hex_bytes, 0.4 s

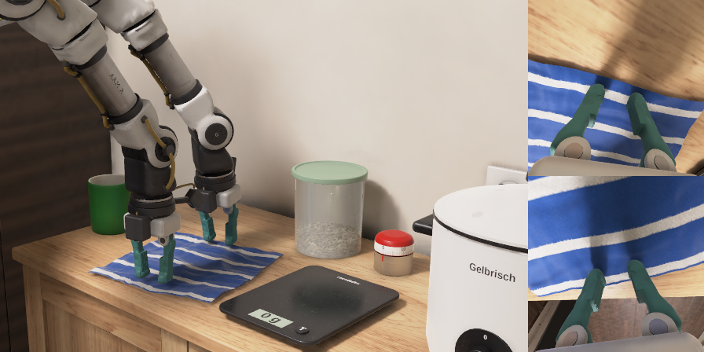R -164 442 1094, 0 100 -1, 87 0 -49, 26. L -73 443 1262, 6 99 13, 88 1 -48, 26. Camera 468, 0 26 97, 100 -1 0

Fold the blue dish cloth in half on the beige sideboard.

7F87F7876800800800A4A7F380286E800800800A4C
